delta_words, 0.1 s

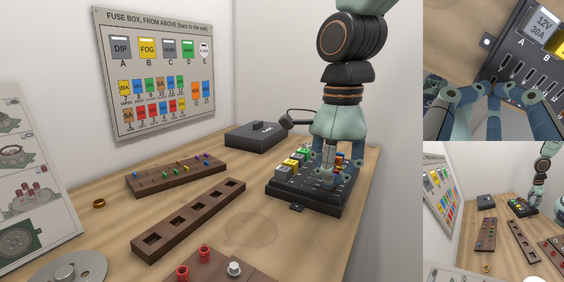R 221 220 399, 0 100 0, 62 0 78, 2, tips 0 -12 147, 6 5 145, -7 5 145. Base. Camera 282, -1 31 95, 100 4 0

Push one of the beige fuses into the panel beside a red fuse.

R down 1 tipaway 0 close 2t500512494i489491492m512491492
